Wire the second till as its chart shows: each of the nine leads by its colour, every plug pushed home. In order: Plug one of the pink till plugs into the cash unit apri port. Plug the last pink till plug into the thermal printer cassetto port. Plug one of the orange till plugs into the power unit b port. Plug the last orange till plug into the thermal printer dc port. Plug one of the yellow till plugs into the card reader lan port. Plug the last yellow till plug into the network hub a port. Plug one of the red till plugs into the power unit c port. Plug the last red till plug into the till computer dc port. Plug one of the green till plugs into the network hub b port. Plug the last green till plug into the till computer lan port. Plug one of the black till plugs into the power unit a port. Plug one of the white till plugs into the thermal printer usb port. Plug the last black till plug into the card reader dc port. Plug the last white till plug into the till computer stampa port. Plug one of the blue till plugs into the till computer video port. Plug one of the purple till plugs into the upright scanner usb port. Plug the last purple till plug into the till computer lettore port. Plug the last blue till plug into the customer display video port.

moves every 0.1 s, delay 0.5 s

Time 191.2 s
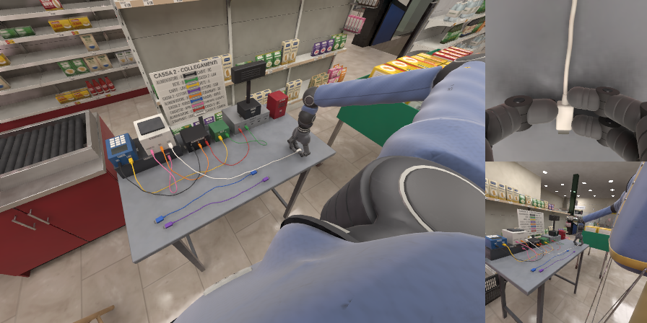C550 R578694427506600505449499586009t500482657i515510659m485516659e642554359 E464550

hold
R499491499
R498482499500499500500
R494474501500494500500
R488470503501487500500
R477472508501479500500
R467478513501472500500
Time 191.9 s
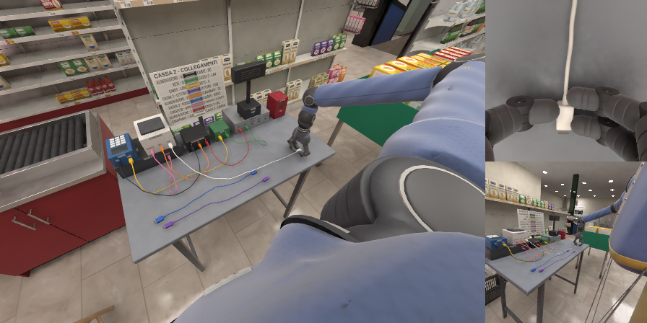C550 R578693427506600505449499586008t500482658i515510659m485516660e643554359 E464550

R459486518501469501500
R456493518500469501500
R455497518500469502500e473494526
R456498519501468502500e471493524
R457498520501468502500e470494525
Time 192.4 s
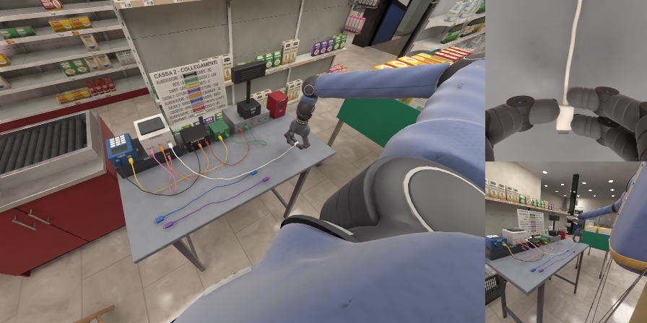C550 R568680431504600508426497567008t500482658i515510659m485516660e642553360 E464550

R459499522500469502500e466497526
R461501526500469502500e464498526
R463503529500468502500e461499526
R467505532500469502500e458499526
R471506534500471502500e454500525
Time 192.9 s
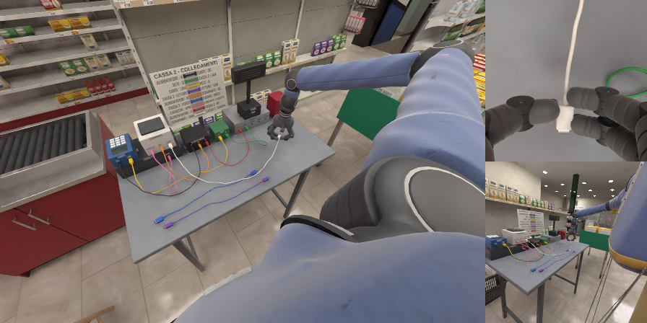C550 R545680441496600508401495514008t500482658i515510659m485516660e627549373 E464550

R477507532500479501500e457502523
R482507527501488501500e463504517
R486504521501494501500e472506513
R490502515
R495500507
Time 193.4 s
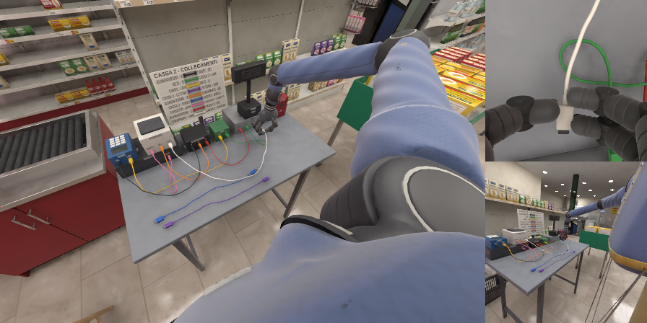C550 R526683458489599502410491457008t500482658i515510659m485516660e605548387 E464550

R498499501
hold
hold
hold
hold
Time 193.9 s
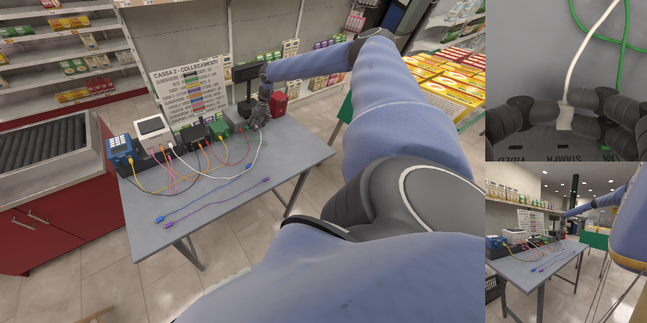C550 R519686469488599500416490447008t500482658i515510659m485516660e592549392 E464550

R501498498
hold
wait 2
R496498503
R493499508501501500500
R493499508
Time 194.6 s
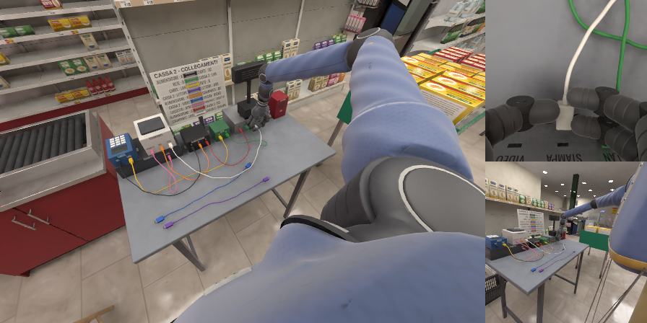C550 R519686469488599501416490447008t500482658i515510659m485516660e593549392 E464550

R495498506
R496498504
R497498503
R498498502
hold
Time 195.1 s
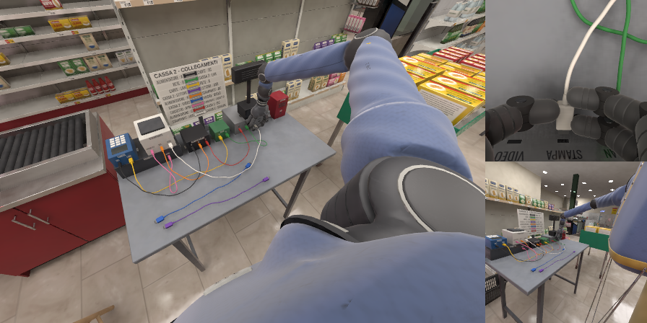C550 R517686471488599501415490448008t500482658i515510659m485516660e590550393 E464550

hold
R498498503
R496498506
R495498508
R494498508
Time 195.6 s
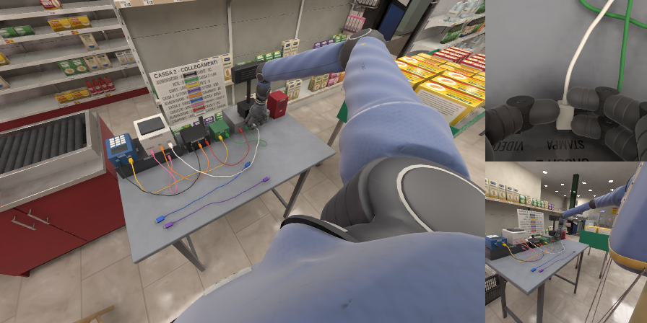C550 R516686473487599501415490448008t500482658i515510659m485516660e587550394 E464550

hold
hold
R497498505
hold
hold
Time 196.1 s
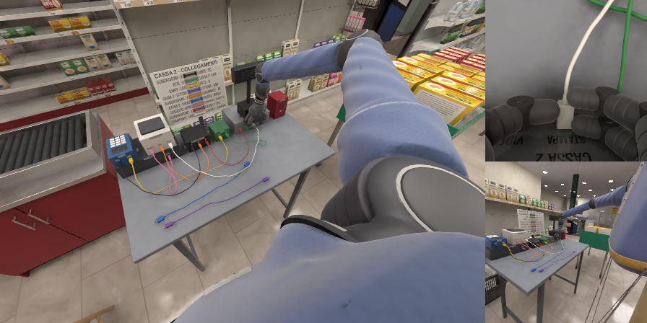C550 R515686475487599501416490447008t500482658i515510659m485516660e585550395 E464550

R498498502t500511494i500491496m500489495
R500498499t500503498i500501499m500497498
Rt500493501i500511500m500506499
R500497499t500491501m500509500
R499496499t500490501i500514501m500510500
R499493498t500495500m500510501
R501487495m500508501
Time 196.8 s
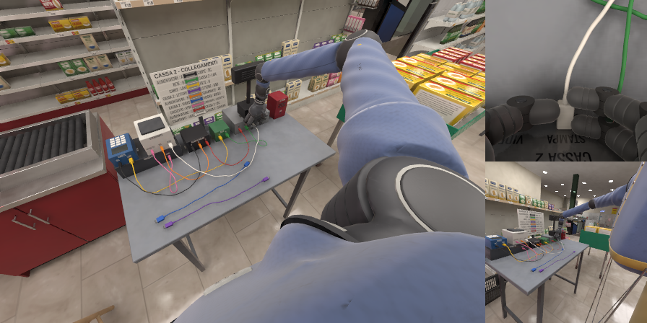C550 R515686475487599502416490447008t500482658i515510659m485516660e586551395 E464550

R503482492i500502500m500506501
R507478486500500500500m500501500
R509477479m500498500e520490492
R510482468500502500500m500497500e526491489
R505488458500507499500m500497500e527496488
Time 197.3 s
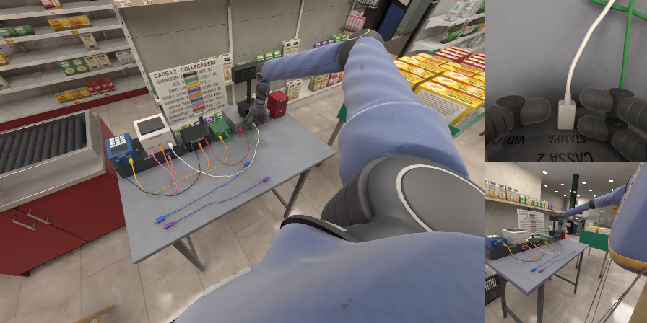C550 R515685474487599502416490447030t500473659i515525660m485526660e588549394 E464550

R500496450500517498500
R495502445500525498500
R492505443500530497500
R491507443500530497500
R490508447500528497500e498505501
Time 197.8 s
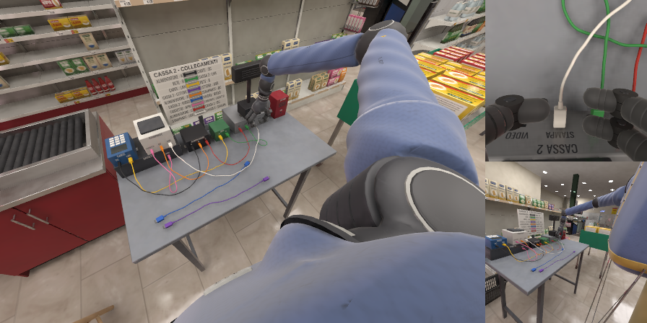C550 R519675463487599503414491450031t500472658i515526660m485527660e602544388 E464550

R491509452499527498500e494503503
R492510460499523498500
R493510466499518498500
R494507474499512499500
R495506480499507499500
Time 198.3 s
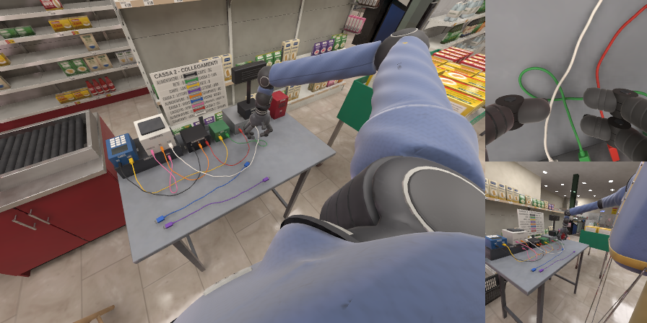C550 R517678435496599509400496496031t500473658i515526660m485526660e610548384 E464550

R498503489
R499500495
hold
hold
hold
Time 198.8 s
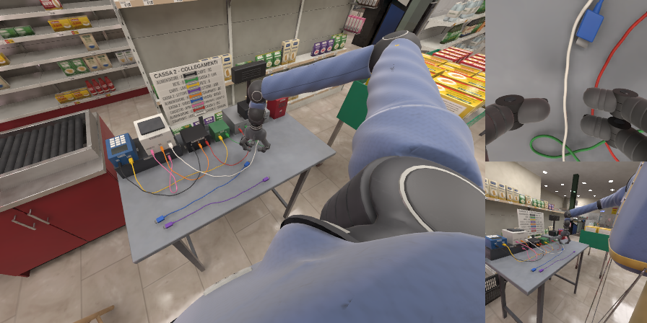C550 R514683417502600509404499530031t500473658i515526660m485526660e606550387 E464550

R499498499
hold
R498498499
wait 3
R500506499t500504500i500495500m500495500
R501513498
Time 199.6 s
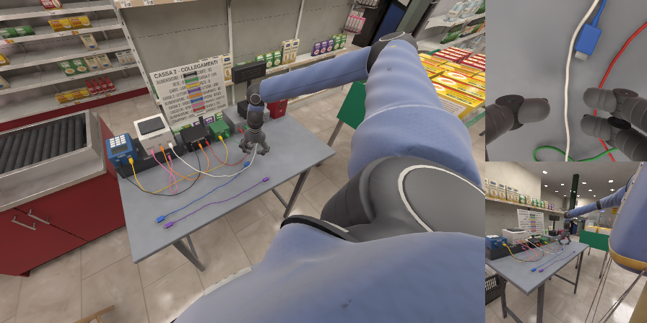C550 R513684415503600508405500531031t500473658i515526660m485526660e605550387 E464550

R501517498t500504500m500495500
R501518498500500501500t500503500i500495500m500496500e498507501
R500515499t500503500m500497500e498505501
R501509498t500503500
R500504498t500500499i500499500
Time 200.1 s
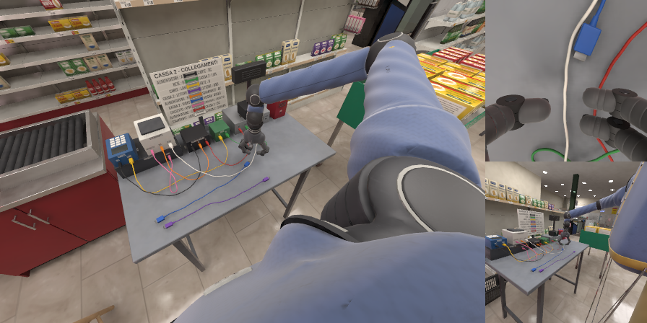C550 R513687415503600508405500531025t500475659i515523660m485523660e604551387 E464550

Rt500503498i500497499m500496499
Rt500500499i500499500m500499500
Rt500503499i500498499m500498499
Rt500500502i500502501m500501501
Rt500500501
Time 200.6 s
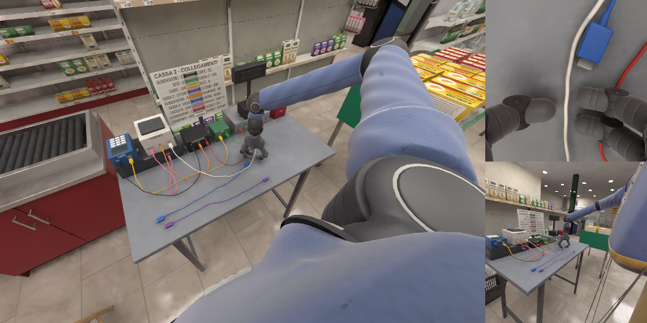C550 R513695415502600508405499531017t500479659i515518660m485519660e603554388 E464550

R500498498
R501498498m500501500
hold
R500499499
hold
Ri500501501
Rt500505500i500496501m500495500
hold
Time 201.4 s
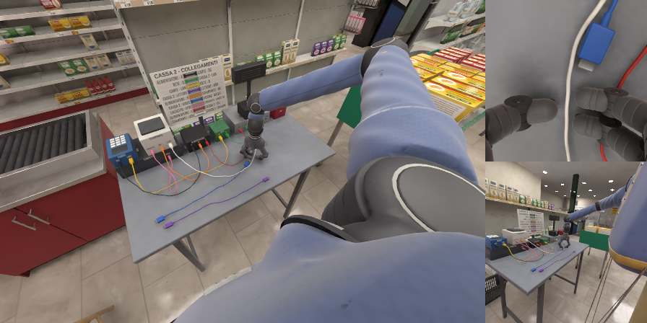C550 R513694415502600508405499531015t500480658i515518660m485518660e603554388 E464550

Rt500505500i500495500m500495500
Rt500504500i500495500m500495500
Rt500503500i500495500m500495500
Rt500503500m500495500
Rt500504500i500496501m500495500
Rt500504500i500496501m500495500
Rt500504500i500496501m500494500
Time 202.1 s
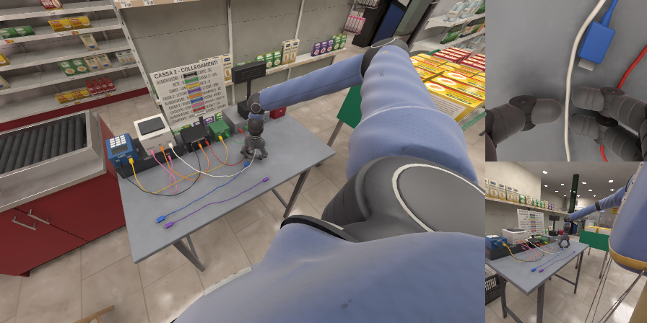C550 R513695415502600508405499531005t500485658i515513660m485513660e603554388 E464550

Rt500505499i500495500
Rt500502498i500499499m500498498
Rt500504497i500497498m500496497
Rt500505497i500496498m500495497
hold
R500495498t500505497
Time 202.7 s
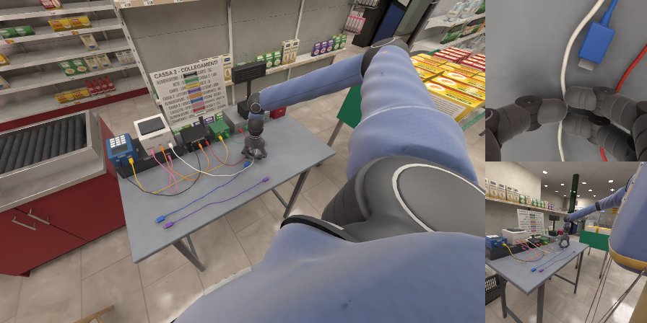C550 R513694415502600508405499531000t500489660i515507660m485506662e603554388 E464550

R500489498
R499480499
R498473499500501500500
R492474504500503500500
R483481512500506500500e483492508
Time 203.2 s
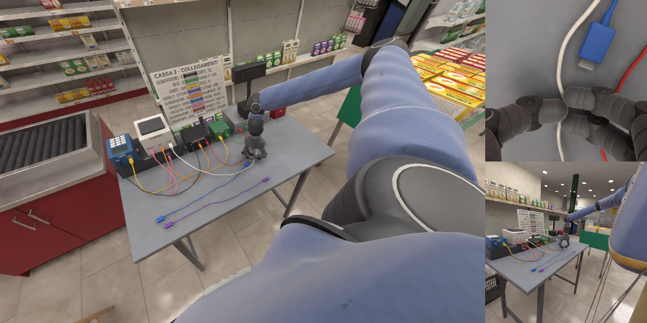C550 R513694415502600508405499531000t500490659i515506660m485506661e604554388 E464550

R476491518500508499500
R473498520500509499500
R478507516500509500500
R487516509501508500500
R496521502501507500500
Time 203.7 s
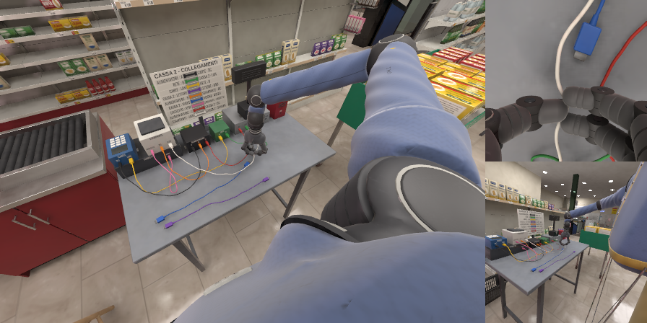C550 R511684417501600508406498534000t500490659i515506660m485505661e602550388 E464550

R499518499501505500500
R500511499501503500500
Re497502501
hold
hold
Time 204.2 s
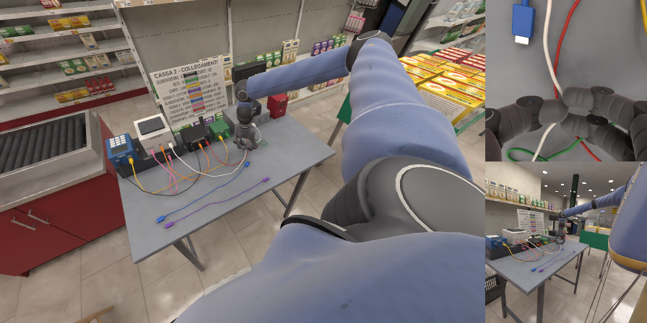C550 R501688425504600508412500548000t500490659i515505660m485505661e591552393 E464550

hold
R500498498500500501500
Ri500498498
R500499498t500498499i500504500m500504499
R500500499t500486502i500516501m500516500
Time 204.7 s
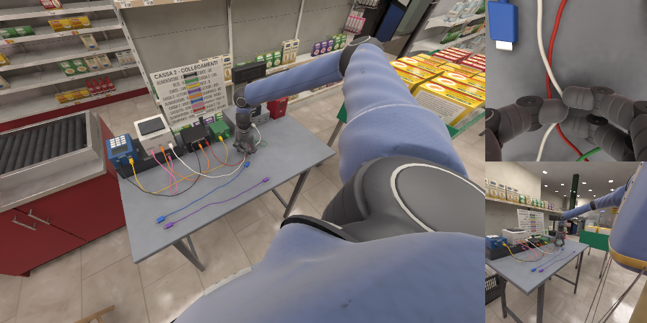C550 R501693425504600508414499552000t500490659i515505660m485505661e589554394 E464550

Rt500478500i500523500m500518499
Rt500480500m500522500
Ri500513500
R500497498
R500490498i500503500
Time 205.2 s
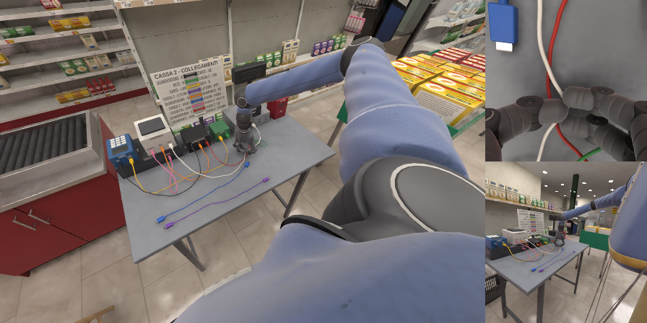C550 R501693425503600508414499551000t500490658i515507660m485506660e589555393 E464550

R500481497500501500500
R500475491500502500500
R500474482e506490498
R500483468500502499500
R500493458500503499500
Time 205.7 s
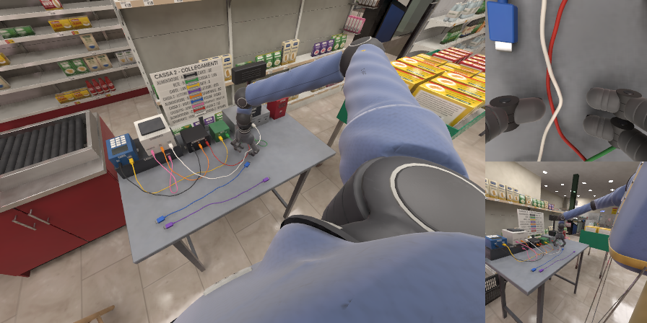C550 R501693425503600508414499551040t500467659i515530660m485530660e590554393 E464550

R501499457
R501500462499502500500
R501500469499502500500e503502499
R500500477e502500501
R499499487
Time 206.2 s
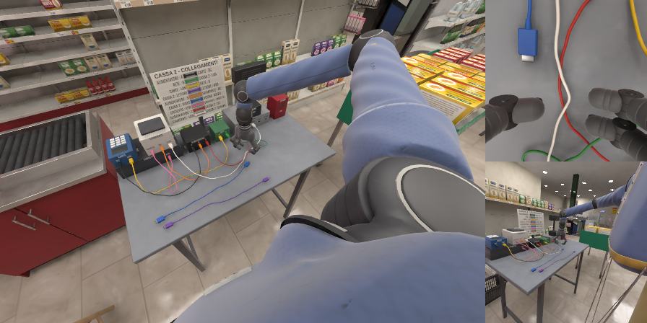C550 R501683415504600508416499554041t500467659i515531660m485531660e594550392 E464550

hold
hold
R500498499500501500500
hold
R500498498500500500500
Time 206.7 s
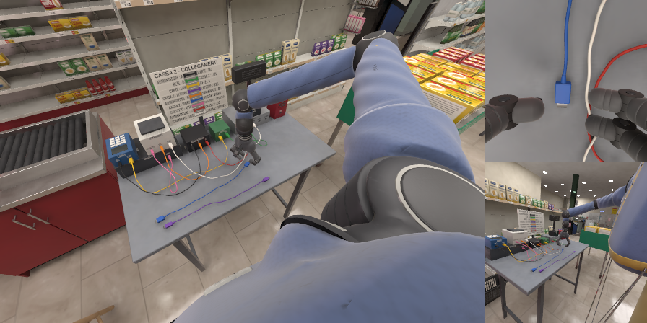C550 R502683399504600508418499557041t500467659i515531660m485531660e595551391 E464550

R500500498t500507500i500496500m500496500
R501507499i500495500m500495500
R501514500i500495500m500495500
R501519500t500500499i500499499m500499499
R500520500t500503497i500497498m500497498
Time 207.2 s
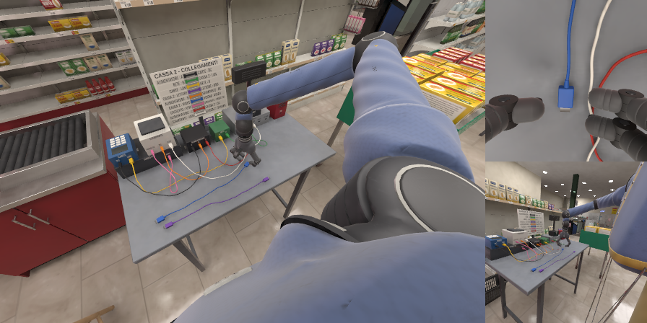C550 R502683399504600508418499557041t500467659i515531660m485531660e595551391 E464550

R500516499t500498500i500499500m500499500
R500511499t500502499i500496499m500496499
R500505498t500500501i500500501m500500501
R500501498t500503500i500499500m500499500
Rt500500501i500501501m500501501
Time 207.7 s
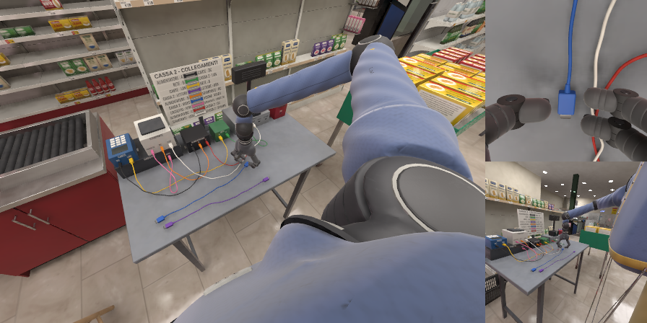C550 R502690399504600507418499557030t500473658i515526660m485526660e594555392 E464550

Rt500499501i500501502
Rt500503501i500497502m500497501
Rt500505500i500496501m500495500
Ri500496501
Rt500504500i500496501m500495500
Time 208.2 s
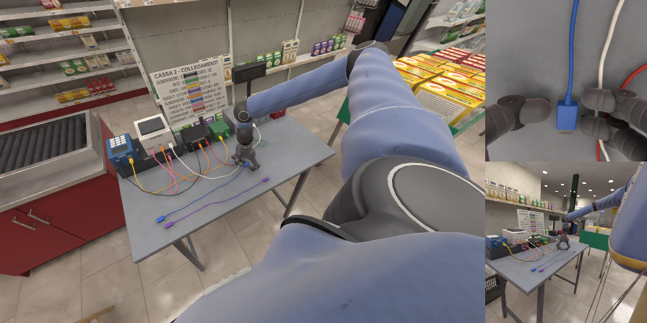C550 R502695399504600508418499557026t500475658i515524659m485524659e594557392 E464550

Rt500499500i500496501m500495500
Rt500497500i500496501m500501500
Ri500495501m500501500
hold
Ri500495500
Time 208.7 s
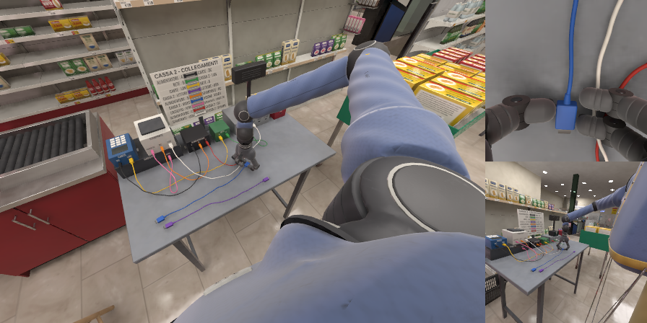C550 R502695399504600508418499557019t500479658i515521659m485520660e594557392 E464550

Ri500495500
hold
Ri500496501
Ri500496501
Ri500496501
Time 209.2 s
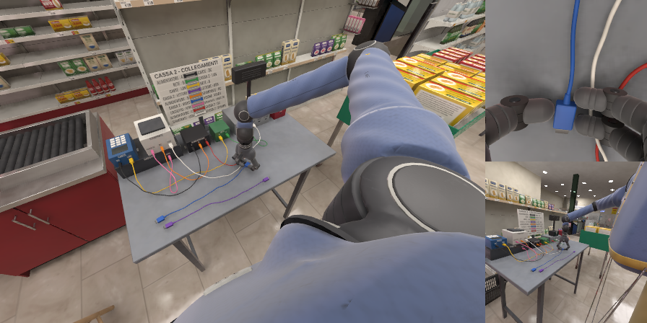C550 R502695399504600508418498557019t500477659i515516660m485520660e594557392 E464550

Ri500495500
Ri500495500
Rt500505499i500498499m500498499
Rt500510496i500495497m500493497
Rt500515493i500491495m500489495
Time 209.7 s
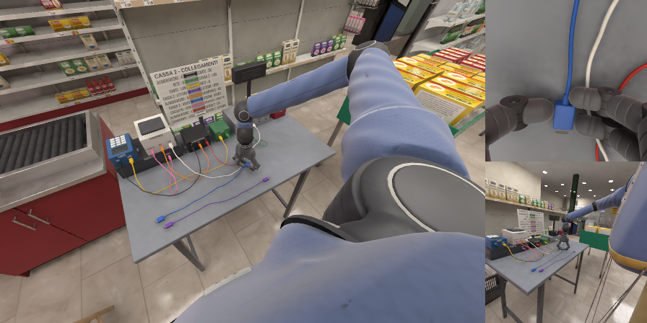C550 R502695399504600508418498557016t500476659i515511660m485520660e594557392 E464550

Rt500515493i500489494m500489495
Rm500489495
hold
hold
R500492499e498496500
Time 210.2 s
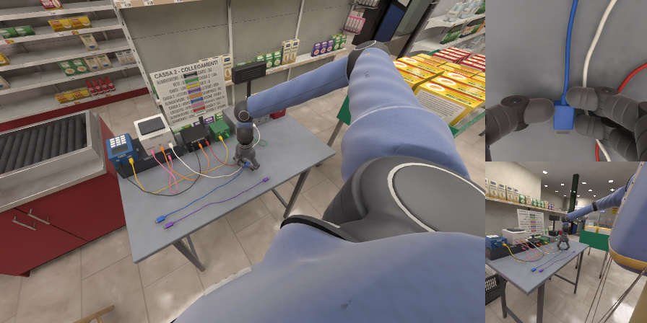C550 R502695399504600508418499557012t500479658i515509659m485518660e594557392 E464550

R501483499e504491499
R503473503500496500500e511487496
R508469509500491500500
R517472520500486500500
R526479530500482501500
